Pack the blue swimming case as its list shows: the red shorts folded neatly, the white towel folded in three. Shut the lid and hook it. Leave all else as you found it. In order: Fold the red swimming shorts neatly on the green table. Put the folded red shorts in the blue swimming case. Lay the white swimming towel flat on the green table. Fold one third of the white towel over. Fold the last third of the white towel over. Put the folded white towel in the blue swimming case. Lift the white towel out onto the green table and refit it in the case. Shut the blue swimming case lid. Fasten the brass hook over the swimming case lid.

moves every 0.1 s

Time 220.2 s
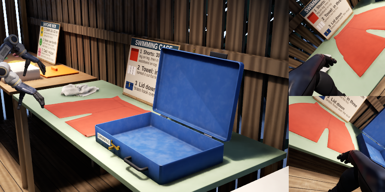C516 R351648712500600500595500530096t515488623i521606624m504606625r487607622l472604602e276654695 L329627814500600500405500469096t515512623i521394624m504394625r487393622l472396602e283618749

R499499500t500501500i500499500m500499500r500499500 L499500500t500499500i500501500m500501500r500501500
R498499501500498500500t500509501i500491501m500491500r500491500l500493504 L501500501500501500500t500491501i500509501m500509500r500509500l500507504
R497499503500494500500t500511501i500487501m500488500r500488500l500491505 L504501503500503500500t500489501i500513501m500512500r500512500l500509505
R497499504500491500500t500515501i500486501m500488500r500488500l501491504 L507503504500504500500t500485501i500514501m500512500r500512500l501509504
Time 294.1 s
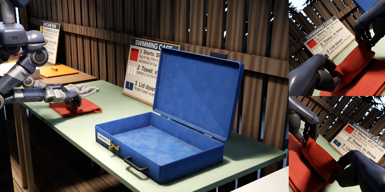C516 R399663763529585544547447571000t517546622i522561627m505555625r487550621l472552610e320626665 L378663792552585512417553482001t517455622i521438626m504441626r487446622l472446610e257628758

R500500500
L500500500
hold
R499500499 L499501499
R496503498501500499500 L496503498
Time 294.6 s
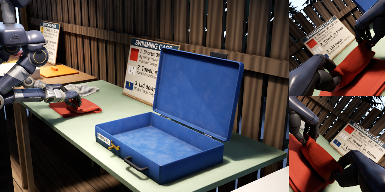C516 R399663763529585544547447571000t517546622i522561627m505555625r487550621l472552610e320626665 L378663792552585512417553482001t517455622i521438626m504441626r487446622l472446610e257628758

R494506496 L494505497
R492507494 L493507495500500499500
R492507494 L492508494
R492507494501500499500 L492507495500500499500
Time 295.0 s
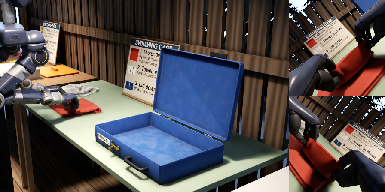C516 R396666761529584545546446571000t517546622i522561627m505555625r487550621l472552610e323623659 L375666790553584512418554482001t517455622i521438626m504441626r487446622l472446610e253625760

R494506496 L494505497
R498503498
hold
hold
hold
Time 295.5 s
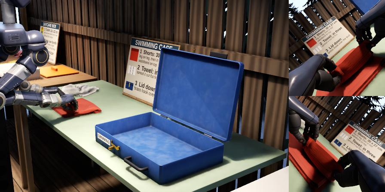C516 R394668760530584546546445570000t517546622i522561627m505555625r487550621l472552610e326621655 L374668789553584512418554482001t517455622i521438626m504441626r487446622l472446610e251624761

L500500500
hold
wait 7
Re502500498
hold
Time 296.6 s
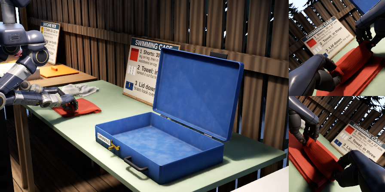C516 R394668759530584546546445570000t517546622i522561627m505555625r487550621l472552610e326621654 L374668789553584512418554482001t517455622i521438626m504441626r487446622l472446610e252624761

Re503500497
Rt501516492i498481493m500494497r500501501l500502500 Lt501483492i500518494m501507497r500500499l500499500
R499500499t499501498i499493496m500503499r500510501l499506500 Lt500498498i500507497m500499499r500492500l499493500
Rt498482502i500507498m500514500r500515501l499516501 L499500500t499517502i500494499m500489500r500482500l499482500
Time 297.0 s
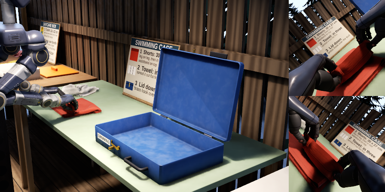C516 R394668759530584546546445570000t516545621i521561626m504557625r487555622l472556610e327621654 L374668789553584512418554482003t517457622i522438626m504440625r487442622l472442610e252624761

R499499499499500501500t499473503i500513499r500518500l500521500 L498500500500500501500t498525503i499488499m500486500r501485500l499481500
R499499498t499473503i500516500m500516501r501511499 L498500499500500502500t498525502i500486499m500485500r501490499l501486500e499499500
R498500498498500501500t500485501i500509500m500509500r501510499l501510499e498498499 L498499499499500502500t499515501i500492500m500493500r500493500l501492499e499499499
R498500499498500502500t500496500 L498499499499500502500t500504500e500498497
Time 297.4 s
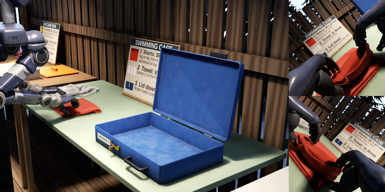C516 R393668758529585543547448571041t515518624i521575625m504574625r488572621l472575610e326621654 L373668789551585511417552481042t515482624i521425625m504425625r488427622l472424609e251624761

R498499499498500502500r500505500 L497500499500500502500
R497499498497500502500l500501500 L497500499500500503500r500499500
R497500498496500502500 L497500499499500505500t500499500
R497500498495500503500 L496500498498500506500
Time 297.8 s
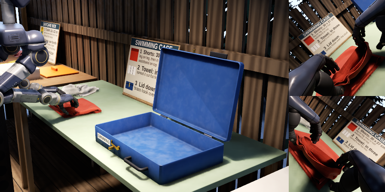C516 R392668757526588539548453574041t515519624i521575625m504575625r488575621l472576610e324620655 L371668788546588511414547481041t515481625i521425625m504425625r487425622l472423609e252623758

R496500498493500505500 L495500498498500508500
R496501497492500506500 L495500498498500510500
R495501498492500506500 L496501498498500510500
R495501498491500506500 L496501498498500510500
